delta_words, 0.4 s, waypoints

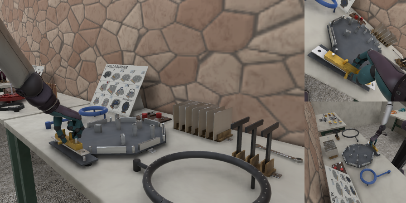R -296 303 800, -2 100 3, 71 0 71, 18, tips 16 31 124, 23 64 125, 5 64 124, -10 43 56, -22 42 51. Base. Camera 1189, 0 22 98, 100 2 0

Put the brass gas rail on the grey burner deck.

R down 4 tipaway 1 ccw 2 tipleft 1 close 14t502524491i499486495m500490496r500500500l501499501
